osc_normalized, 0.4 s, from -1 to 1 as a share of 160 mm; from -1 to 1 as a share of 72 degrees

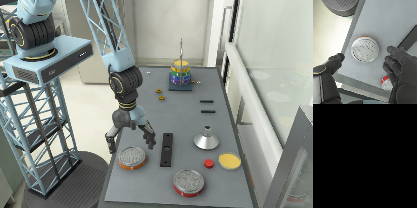R 595 -138 93, -1 0 -100, 70 72 -1, 117, tips 0 -71 176, 30 69 178, 0 69 178, -30 69 178. Base. Camera 1009 -757 787, -36 74 -57, 90 43 -1

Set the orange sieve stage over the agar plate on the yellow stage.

[-0.001, -0.002, -0.079, 0.000, 0.000, 0.000, -0.54, 0.000, 0.000, 0.000, 0.000, 0.000, 0.000, 0.000, 0.000, 0.000, 0.000, 0.000, 0.000, 0.000, 0.000, 0.000]
